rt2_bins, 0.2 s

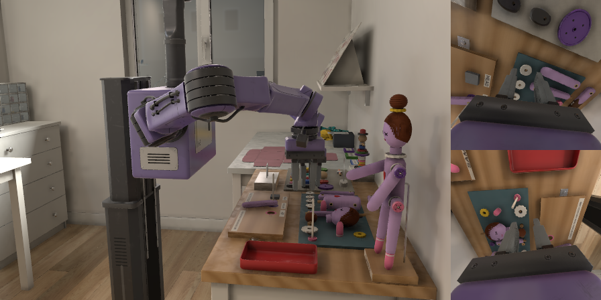R 433 -160 143, -1 1 -100, -99 -14 0, 32. L 450 188 56, 0 0 -100, 98 18 0, 37. Base. Camera 451 -1228 438, -20 96 -19, 98 20 -2

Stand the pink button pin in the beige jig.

0 140 114 128 127 128 93 168 128 128 128 128 128 128 154 128 128 128
